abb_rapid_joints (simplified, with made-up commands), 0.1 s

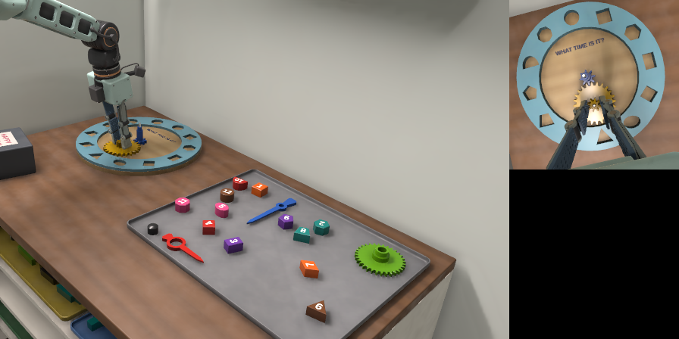R joints -37 68 -33 56 32 55 11, 685 253 45, 17 0 -99, -5 -100 0, 26. Torso joints 320. Base. Camera -129 -754 639, 72 51 -46, 61 -79 8
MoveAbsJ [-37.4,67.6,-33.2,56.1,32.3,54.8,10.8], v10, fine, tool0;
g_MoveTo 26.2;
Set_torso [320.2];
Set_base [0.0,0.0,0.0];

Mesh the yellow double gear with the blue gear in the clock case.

MoveAbsJ [-37.4,67.7,-33.2,56.1,32.3,54.8,10.8], v10, fine, tool0;
g_MoveTo 39.4;
Set_base [-0.1,0.2,0.0];
